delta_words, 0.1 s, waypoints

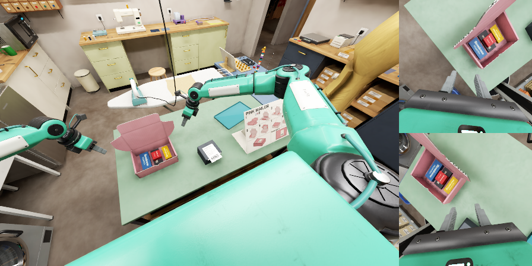R -85 572 534, -35 93 -5, 24 14 96, 45. L -472 545 325, 18 97 17, 93 -11 -36, 44. Base. Head -25 52. Camera 809, 0 79 62, 100 0 0

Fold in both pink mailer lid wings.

R left 24 up 3 away 44 tipaway 4 ccw 31 tipleft 14 L left 23 up 15 away 49 tipaway 9 cw 32 tipright 4 B500501500 E503498
